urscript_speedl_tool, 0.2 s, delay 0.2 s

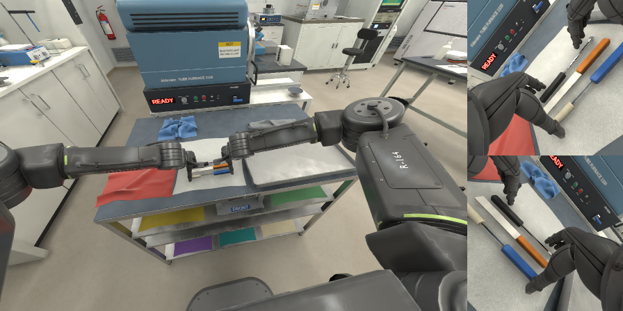R -24 484 419, 0 100 0, -36 0 93, 81, tips 12 -9 103, 17 86 105, 4 88 106, -10 88 102, -24 87 86. L -164 484 388, 0 100 0, 2 0 -100, 81, tips 13 9 104, 17 -84 106, 3 -88 105, -11 -89 102, -24 -87 86. Base. Camera 504, 0 72 69, 100 0 0

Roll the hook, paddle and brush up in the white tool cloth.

speedl(in_tool([0.000, 0.000, 0.000, 0.00, 0.00, 0.00]), a=5) # right
rq_move(0) # right
set_thumb([0.000, 0.008, 0.002]) # right
set_index([0.000, -0.007, 0.000]) # right
set_middle([0.000, -0.006, 0.000]) # right
set_ring([0.000, -0.006, 0.002]) # right
set_little([0.000, -0.005, 0.003]) # right
speedl(in_tool([0.000, 0.000, 0.000, 0.00, 0.00, 0.00]), a=5) # left
rq_move(2) # left
set_thumb([0.000, -0.005, 0.002]) # left
set_index([0.000, 0.006, 0.004]) # left
set_middle([0.001, 0.006, 0.002]) # left
set_ring([0.002, 0.008, 0.000]) # left
set_little([0.000, 0.005, 0.002]) # left
set_base([0.000, 0.000, 0.00])
